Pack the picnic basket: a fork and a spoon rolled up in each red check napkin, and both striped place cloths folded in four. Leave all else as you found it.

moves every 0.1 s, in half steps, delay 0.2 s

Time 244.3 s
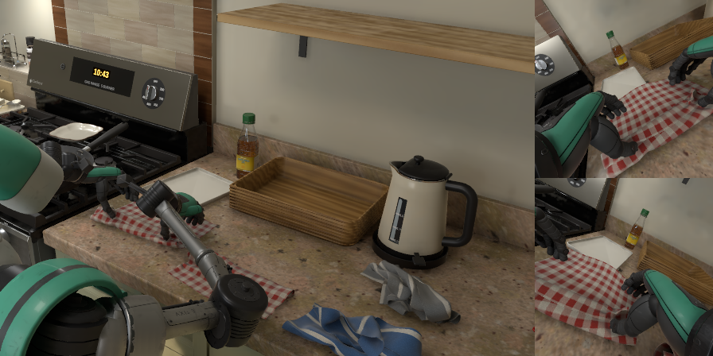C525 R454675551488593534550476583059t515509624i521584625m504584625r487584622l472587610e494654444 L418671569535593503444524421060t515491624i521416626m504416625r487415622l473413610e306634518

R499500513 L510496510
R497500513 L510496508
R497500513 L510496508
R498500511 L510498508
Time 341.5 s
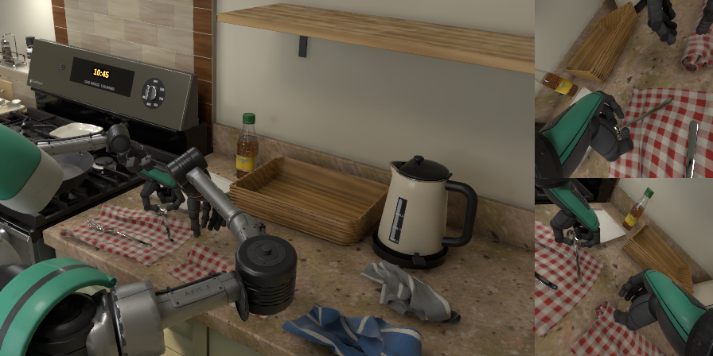C525 R471662528495600502539500592026t515526625i521567625m504567625r487568622l472570609e506627430 L443673566495600498406494466009t517470607i518436608m506456574r490460566l479461560e343632531

hold
L500502500
L500508500502500498500
L502516500
L502520500502500498500
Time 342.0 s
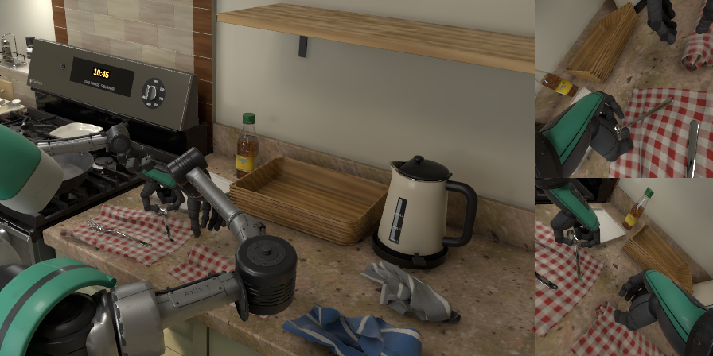C525 R471662528495600502539500592026t515526625i521567625m504567625r487568622l472570609e506627430 L443674566495600498406495466009t517470607i518436608m506456574r490460566l479461560e343632531

L504522499501500496500
L502520500
L502516500
L500510500
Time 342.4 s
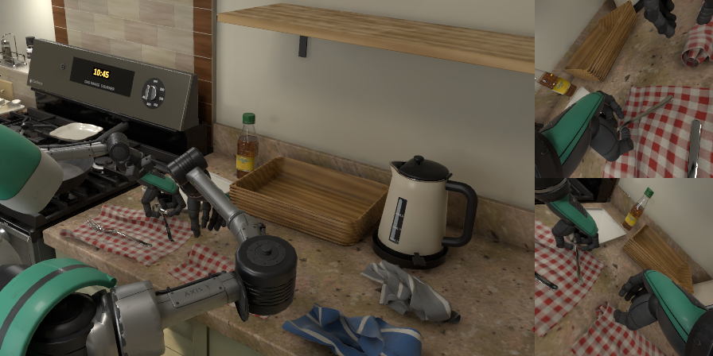C525 R471662528495600502539500592026t515526625i521567625m504567625r487568622l472570609e506627430 L444679566498600499406498466009t517470607i518436608m506456574r490460566l479461560e342634531

L500506500
L500504500
hold
hold
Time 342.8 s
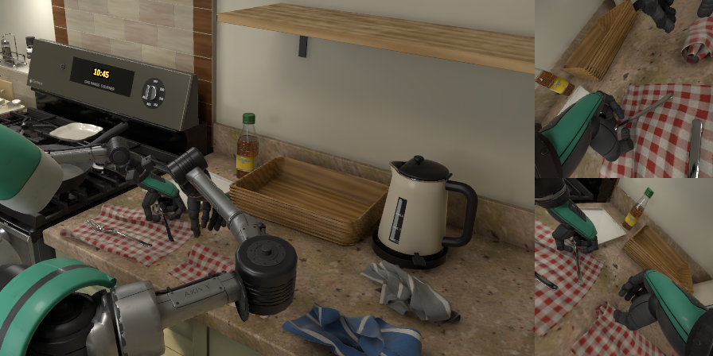C525 R471662528495600502539500592026t515526625i521567625m504567625r487568622l472570609e506627430 L444681567498600499406498466009t517470607i518436608m506456574r490460566l479461560e342635531

hold
Lt500499500i500501500
Lt500496499i500503499m500500498r500500499l500500499
Lt500499500i500501500m500501500r499500500l500501500
Lt500497499i500502499m500500499r500500499l500500499
Lt500500501i500501500m500500501r500500501l500500501
Lt500500499r500499500l501500500
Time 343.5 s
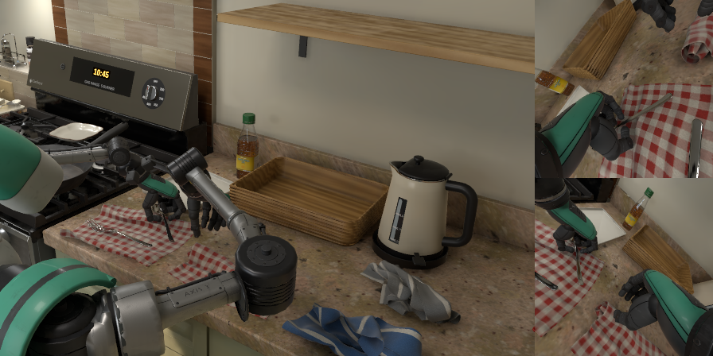C525 R471662528495600502539500592026t515526625i521567625m504567625r487568622l472570609e506627430 L444681566498600499406498466005t517467606i518438607m506457573r490460565l479461559e342635531

Lt500500501i500501501r500500501
Lt500500499i500500501
Lt500498499i500502499m500500499r500500499l500500499
Lt500499500i500502500m500500501r499500500l499500500
Li500501499r499500500
Lt500498499i500503499m500500499r500500499l500500499
Lt500499500i500502500m500499500r501500500l501500500
Lt501500500i500501500
Lt500498499i500502499m500500499r500500499l501500499
Lt500501500i500500501m500500501r500500501l500500501
Lt500499500i500502500m500500499r499500500l500500499
Lt500500501i500500501m500500501r500500501l500500501
Lt500499500i500501499
Lt500497499i500503499m500500498r500499498l500500498
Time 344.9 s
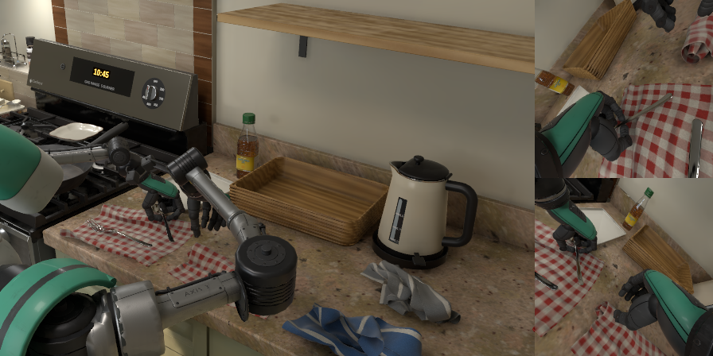C525 R471662528495600502539500592026t515526625i521567625m504567625r487568622l472570609e506627430 L444681566498600499406498466000t518464606i518442608m507456573r490460566l479461559e342635531

Lt500496500i501505500m500500501r500499500l500500501
Lr500500501l500500501
Lt500501500i500501500m500500501r500500501
Lt500496498i500504498m500500497r500500498l500500498
Lr500500497l501500497
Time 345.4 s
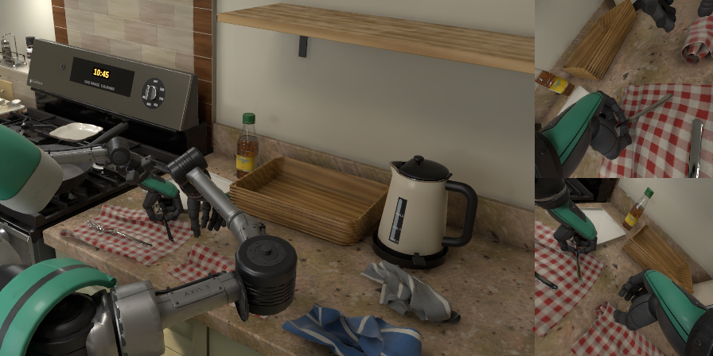C525 R471662528495600502539500592026t515526625i521567625m504567625r487568622l472570609e506627430 L444681566498600499406498466000t518463606i519445608m507457574r490460566l479461560e342635531

Lm500500497r500500497
Lm500500497r500500497l501499497
Lm500500497r500500497
Lm500500497r500500497l500500498
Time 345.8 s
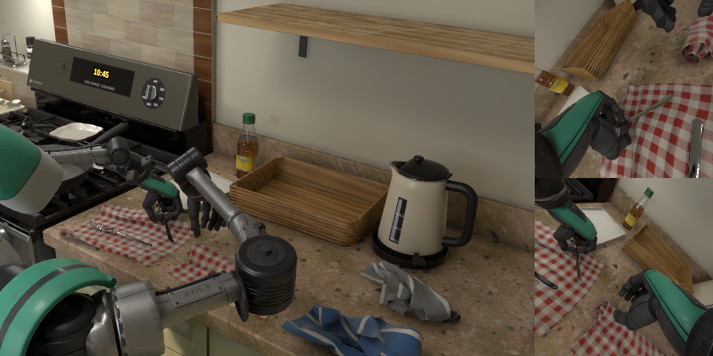C525 R471662528495600502539500592026t515526625i521567625m504567625r487568622l472570609e506627430 L444681566498600499406498466000t517462606i519445608m507457571r490460563l479461557e342635531

Lm500500497r500500497l500500498
hold
Lm500499498r500499498l500499498
hold
hold
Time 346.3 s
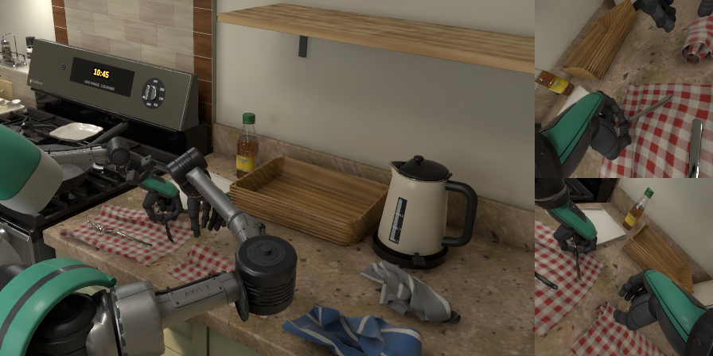C525 R471662528495600502539500592026t515526625i521567625m504567625r487568622l472570609e506627430 L444681566498600499406498466000t517462606i519445608m507456566r490459558l479460553e342635531

L500496500m500500499r499499499
L500492500
L500486500
L500484498
L500486498
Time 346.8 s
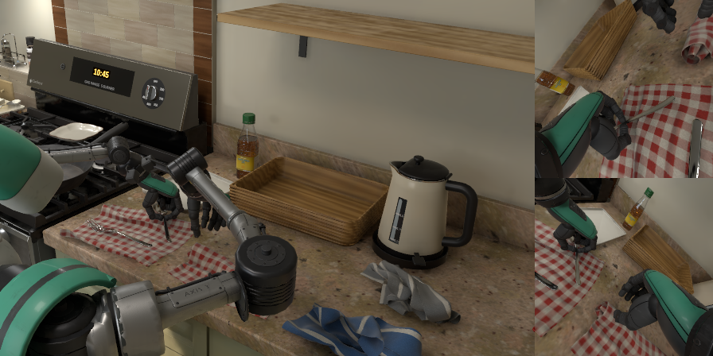C525 R471662528495600502539500592026t515526625i521567625m504567625r487568622l472570609e506627430 L444680567498600499406498466000t517462606i519446608m507456565r490458557l478459552e342635531

L500486500
L500488500
L500492500
hold
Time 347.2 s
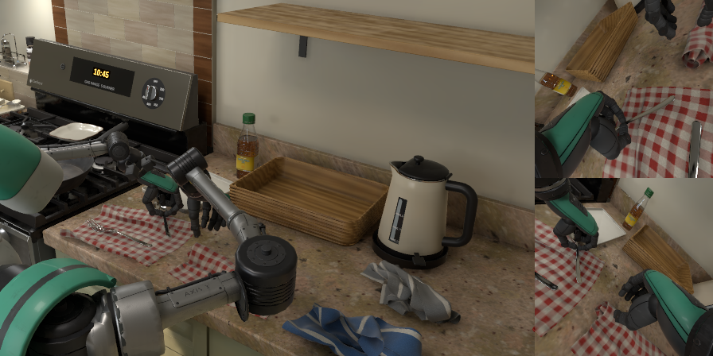C525 R471662528495600502539500592026t515526625i521567625m504567625r487568622l472570609e506627430 L444677566498600499406498466000t517461606i519446608m507456565r490458557l478459552e342634531

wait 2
L500496498
L500494498
L498492498502498500500
L497492495502494500500
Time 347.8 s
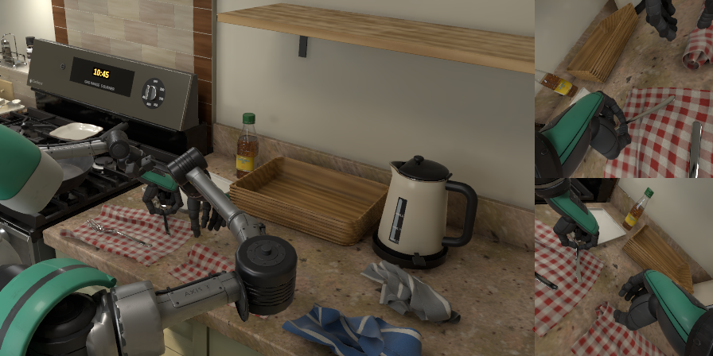C525 R471662528495600502539500592026t515526625i521567625m504567625r487568622l472570609e506627430 L444676566498600499406498466000t517461606i519446608m507456565r490458557l478459552e342634531

L492492489500490500500
L489492486498486500500
L484496483498482500500
L483498479500478500500e477486497
